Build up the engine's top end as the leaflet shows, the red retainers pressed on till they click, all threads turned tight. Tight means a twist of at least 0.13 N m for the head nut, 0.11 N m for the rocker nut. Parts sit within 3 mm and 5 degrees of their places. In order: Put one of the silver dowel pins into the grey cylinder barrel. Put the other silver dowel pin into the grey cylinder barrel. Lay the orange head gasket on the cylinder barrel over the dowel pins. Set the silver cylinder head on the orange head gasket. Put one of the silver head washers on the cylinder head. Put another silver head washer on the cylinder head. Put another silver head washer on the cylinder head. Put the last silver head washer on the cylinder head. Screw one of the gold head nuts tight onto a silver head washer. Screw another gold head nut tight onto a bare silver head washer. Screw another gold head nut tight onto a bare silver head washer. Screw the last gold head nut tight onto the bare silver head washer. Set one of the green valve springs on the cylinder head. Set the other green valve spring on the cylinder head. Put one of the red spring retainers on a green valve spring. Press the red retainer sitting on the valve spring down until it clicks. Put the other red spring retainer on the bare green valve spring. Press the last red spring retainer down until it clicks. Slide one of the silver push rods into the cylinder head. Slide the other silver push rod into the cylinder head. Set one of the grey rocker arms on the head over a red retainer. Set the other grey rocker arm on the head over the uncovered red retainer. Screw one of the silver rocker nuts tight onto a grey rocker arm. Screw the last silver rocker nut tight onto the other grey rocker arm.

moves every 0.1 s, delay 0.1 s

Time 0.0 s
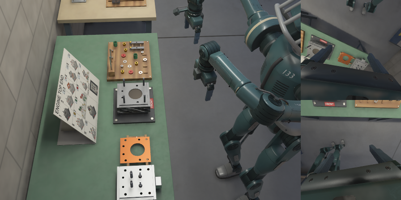C552 R557763562500600500470500595110e614717610 L559757471499600500530500405110e599708407

hold
R500503500 L500503500
R500510500e500509500 L500510500e500509500
R500517500e500518500 L500517500e500518500
R500521500e500522500 L500521500e500522500
R500517500e500519500 L500517500e500519500
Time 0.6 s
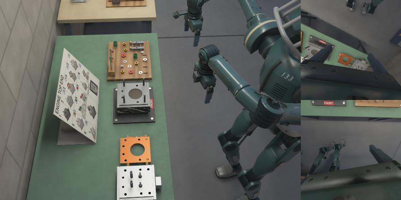C552 R557769562500600500470500595110e614723610 L559764471500600500530500405110e599714407

R500511500e500512500 L500511500e500512500
hold
hold
hold
hold
hold
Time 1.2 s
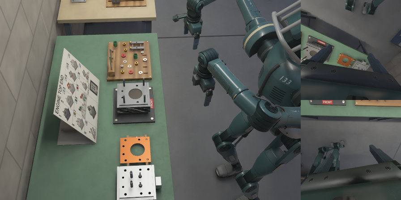C552 R557772562500600500470500595110e614726610 L559767471499600500530500405110e599717407

B503498499
B507494496
B513488494
B518483491
B522479489
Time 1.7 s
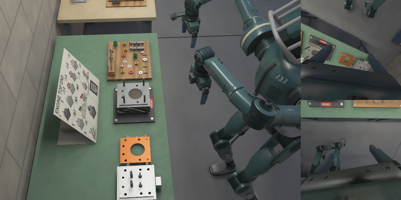C552 R553772566500600500471500596110e610726613 L553767475499600500529500404110e591717411

B527476487
B531472485
B534469483
B537466482
B539464481
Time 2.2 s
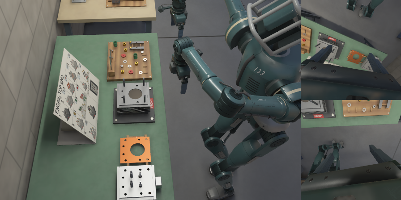C552 R537772583500600500477500597110e597726626 L532767492499600500523500403110e567717425

B541462480
B541462479
B541462479
B541462479
B541462480
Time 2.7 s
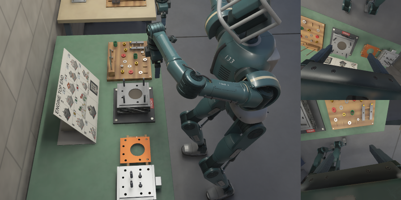C552 R518772606500600500485500599110e581726645 L505767515499600500515500401110e535717446

B539464481
B536467482
B534469483
B530472485
B526476487
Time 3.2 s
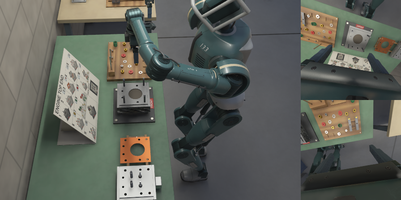C552 R502772627500600500491500600110e569726661 L484767538500600500509500400110e509717467

B522481489
B517485492
B512489494
B507494496
hold
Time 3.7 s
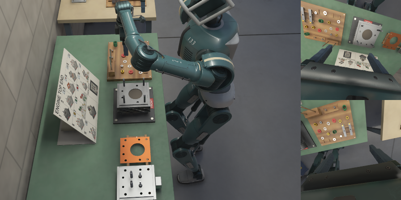C552 R496772636500600500494500600110e563726669 L475767548500600500506500400110e499717476

hold
L503501492500498500460
L504504487500495500460
L504506486500485500460
L504508486500473500460
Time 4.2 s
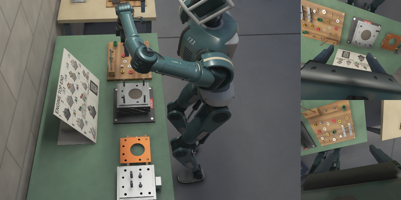C552 R496772636500600500494500600110e564726669 L477768543499600500516500401091e499717471

L505509486500464500460
L505511485500459500467
L505512484500457500500e506494485
L505513484500457499500e506493486
L505512485500456499500
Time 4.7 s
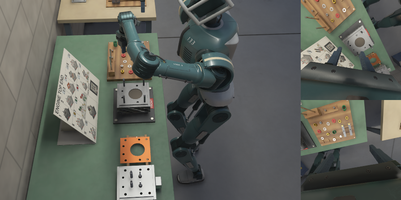C552 R496772636500600500494500600110e563726669 L479774535499600500579500439049e501714463

L505513485500456500500
L505513485500456500500
L505513485500457500500
L505514485500456499500e507493491
L504514486500456499500
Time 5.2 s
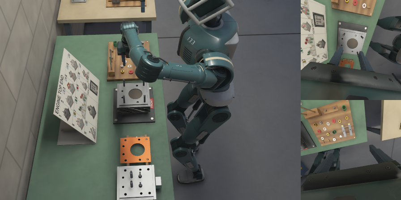C552 R496772636500600500494500600110e563726669 L482782527500600500599500515049e505712457

L504513487499457500500
L504514487499459500500
L503512489500464500500
L503511491500470500500
L503513492500482500500
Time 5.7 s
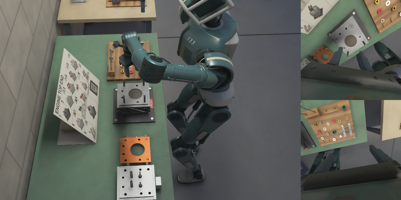C552 R496772636500600500494500600110e563726669 L484788521500600500566500575049e507710453

L502514493500493500500
L501509496
L501503499
hold
L500500500
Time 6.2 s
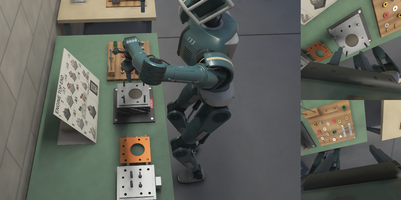C552 R496772636500600500494500600110e563726669 L484792519500600500561500579049e507711452

hold
hold
L499500501
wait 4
R500501500
R500503499499501500500
R501506498497503500500e501509502
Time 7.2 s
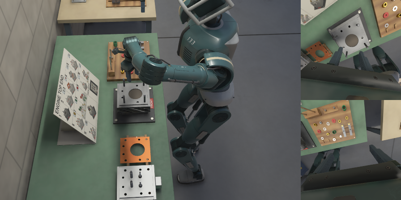C552 R496772636500600500494500600110e564726669 L484792519500600500561500579049e507711452

R501508497496503500500e500514503
R500510495496503500500e499517504
R500512492496504500500e497517503
R499514489495504499500e495518503
R498514487494503499500e493522503
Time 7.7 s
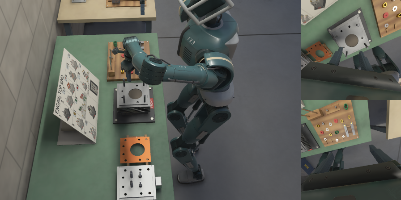C552 R497777633500600493501507600110e563735670 L484792519500600500561500579049e507711452

R496514483494503499500e489522502
R495513479495502499500e486521502
R494513476495501499500
R494512473496500499500e480520498
R494510471497499499500e475520497
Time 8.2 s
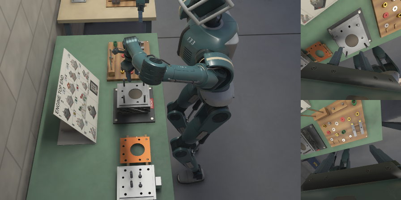C552 R494785623501598482505518598110e555747671 L484792519500600500561500579049e507711452

R493507471499498499500e475510495 Le500499500
R493505471500497499500e472504495
R493504470502496500500e470501493
R494502472503496501500e470497491
R496501476504497501500e474495491
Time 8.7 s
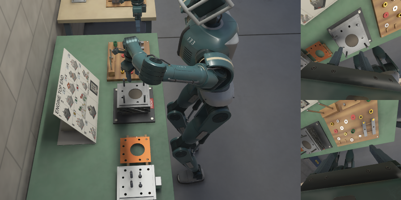C552 R491788607504598483501517598110e540750667 L484792519500600500561500579049e507711452

R497500480505497501500e475492491
R497499483506497501500e478490491 Le500500499
R497498486506498502500e481488491 Le500500500
R498498490506499502500e485488492
R498499493505499502500e488489493 L500500500
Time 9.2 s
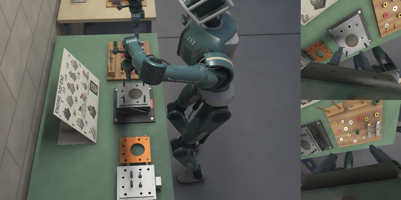C552 R489788598502600493496507600110e529744662 L484792519500600500561500579049e507711452

R498499495504499501500e490489493
R499499496504499501500e493491496
R499498498e495494496
R500499499501500501500
hold
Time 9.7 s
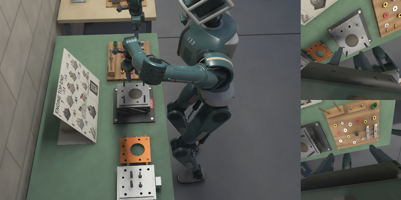C552 R488787596500600500494500600110e525740660 L484792519500600500561500579049e507711452

R500500500500500500500
hold
hold
R493504504500500500460 L501502491500499500500
R486510508500500500460 L502505480500498500500
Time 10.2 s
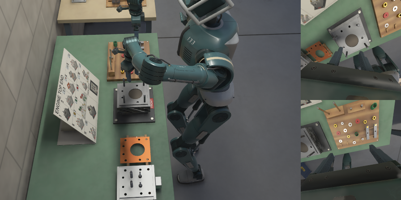C552 R488787596500600500494500600109e525741660 L484792519500600500561500579049e507711451

R479519511500500500460 L502511468500494500500
R474527514500500500460 L503517459500490500500e515505470
R468535518500500500460 L504523451500488499500
R464540521500500500460 L505526447500487499500e521523456
R464542521500500500460 L505528446500486500500e524536452
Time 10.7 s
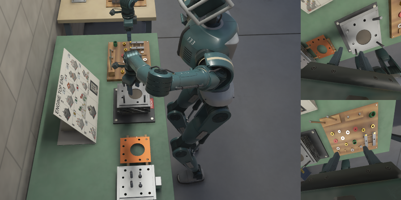C552 R474801604500600499495501600064e523746659 L486801498500600500548500588049e516717433

R464542519500500500462 L505529445499486500500e529541453
R465543519 L504529445499486500500e533542458
R467542518 L504530446500485500500e537538464
R473537515 L503530447500485500500e538531471
R478532512 L504530447499486500500e536527478
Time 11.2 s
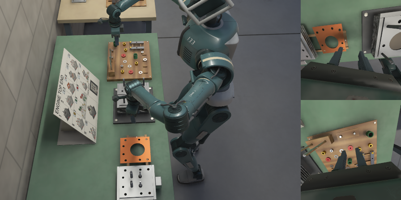C552 R456824614501600499495501600022e516753654 L488817468500600501522499598049e534738411

R485525508 L503530448499486500500
R491518505 L503530450500486500500
R496509502 L503528456500488500500
R498503500 L503525464499491500500
L502521475499494500500
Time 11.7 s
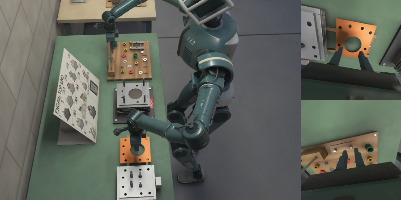C552 R450834617501600499495501600022e513757651 L490833441501600500498500600049e547746405

L501516483
L500509492
L500503498500500501500
hold
hold
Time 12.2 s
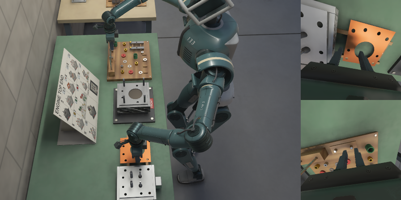C552 R450834617500600499495501600022e513757651 L490839435500600500494500600049e548747405

R500506501
R499512502
R499516502
R499515501
R500512500
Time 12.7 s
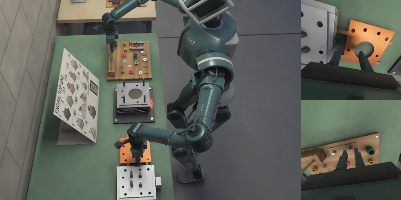C552 R450839618500600499495501600022e512759650 L490839435500600500494500600049e548747405

R500508500
R500505500
hold
hold
R500499500500500500493
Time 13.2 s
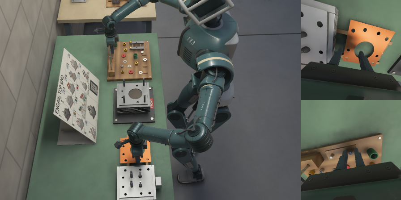C552 R450842618500600499495501600022e512760649 L490839435500600500494500600049e548747405

hold
R500500500500500500493
R500500500500500500494e498496499
R500500500500500500496 Le501502501
L500500500
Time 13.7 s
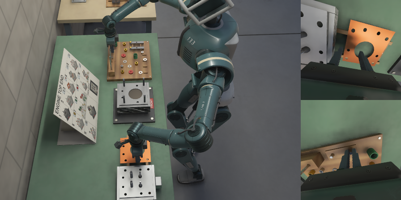C552 R450842618500600499495501600009e512759649 L490839435500600500494500600049e548747405

hold
R500500500500500500497
hold
hold
R500490500
R501478498
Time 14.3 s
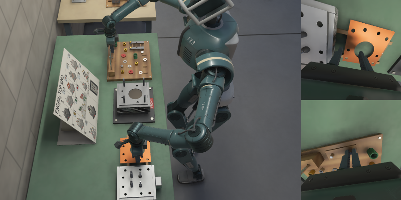C552 R450840618501600499495501600009e512759649 L490839435500600500494500600049e549748405

R502466493
R505458486
R509455473
R514458461500500500500
R516465452e490484492
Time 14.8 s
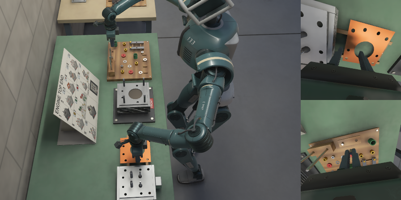C552 R454819607500600499495501600009e513752651 L490839435500600500494500600049e549748405

R518472446500500500500
R520479443
R521484442500500500500
R521488441
R520491441e476496468
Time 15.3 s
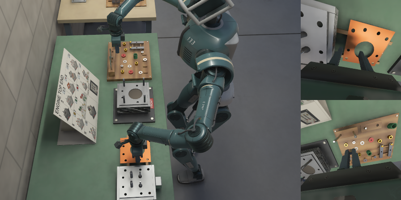C552 R464808577500600500495500600009e503748640 L490839435500600500494500600049e549748405

R521494440e476496463
R521497439e477497458
R521500439500500501500
R521502440
R522504440
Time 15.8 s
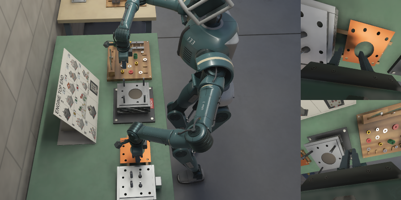C552 R475807544499600501495499600009e490747617 L490839435500600500494500600049e549748405

R521506441
R521508441e493505446
R520510444e497504446 Le501501500
R518514451499499501500e501507452
R515515460e503508462
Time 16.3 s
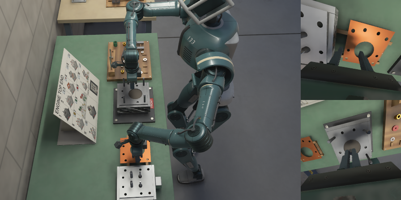C552 R486812514499600501494499600009e487750588 L491839435500600500494500600049e549748405

R509514473e504509474
R505514484e503508484
R502509492e502505492
hold
hold
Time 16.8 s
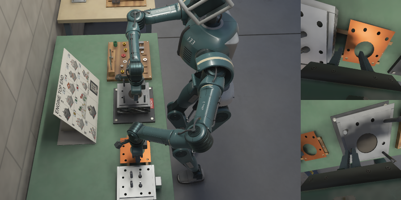C552 R489817506499600500494500600009e489753579 L490839435500600500494500600049e549747405

hold
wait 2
R500500501
R499500501
hold
hold
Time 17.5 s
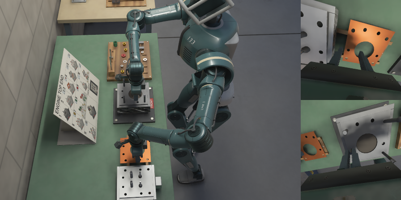C552 R489817506499600500494500600009e488753580 L490839435500600500494500600049e549747405

hold
R504504501500500499500
R508509502500500498500
R506511501500500498500
R502509500
R500507500
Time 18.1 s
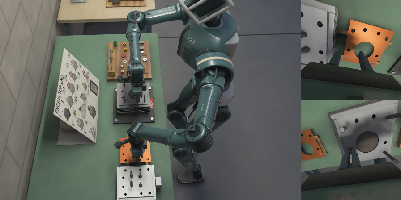C552 R491821506501600500494500600009e489756580 L490839435500600500494500600049e549747405

R500506500
R500507500
R500507500
R500504500
hold
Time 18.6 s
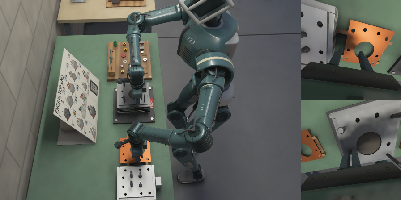C552 R491824506501600500494500600009e489758580 L490839435500600500494500600049e549747405

hold
R500500500500500500513
hold
hold
hold
R500495500
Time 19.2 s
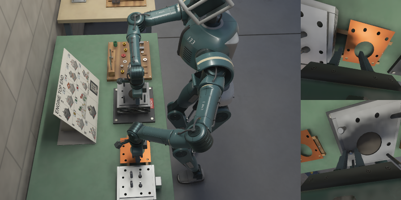C552 R491824506501600500494500600022e489758580 L490839435500600500494500600049e549747405

R500486501
R496478509500499500500
R490475522500497500500
R485473534500495500500e495483536
R482471543500493500500e496479543
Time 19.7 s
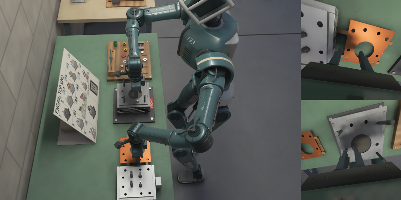C552 R487813515501600500490501599022e487751589 L490839435500600500494500600049e549747405

R480470547500492500500 Le501502500
R479471549500491499500
R478473550500491499500
R479478551501491500500
R478478552501491500500
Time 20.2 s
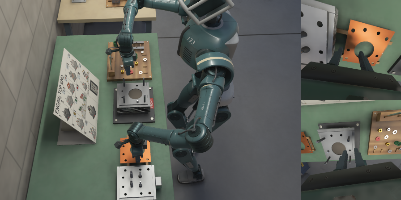C552 R476799541501600499474501597022e490743615 L490839435500600500494500600049e549748405

R477480553500491500500
R477484554500491500500
R477489555501491500500
R477494554501491500500
R476500555501491500500
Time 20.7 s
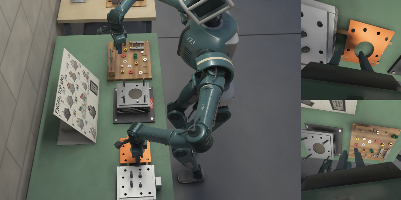C552 R464791570500600499458501591022e500741636 L490839435500600500494500600049e549748405

R477509554500491500500
R478520551500491500500e517506522
R481531546501491500500
R483541539501490500500
R487549530500490500500
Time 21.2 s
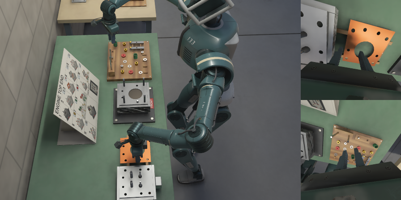C552 R453804596501600499443501582022e508747647 L490839435500600500494500600049e549748405

R491553521500491501500
R495551513500492501500
R497545507500493501500
R499536503500495501500e499511497
R500527501
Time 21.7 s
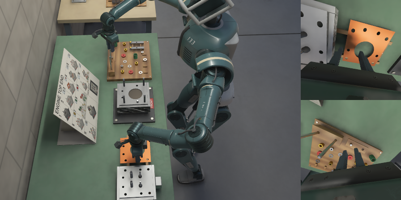C552 R450829603500600499432501574022e509757647 L490839435500600500494500600049e549748405

R500516500
R500507500
hold
hold
hold
R500500500
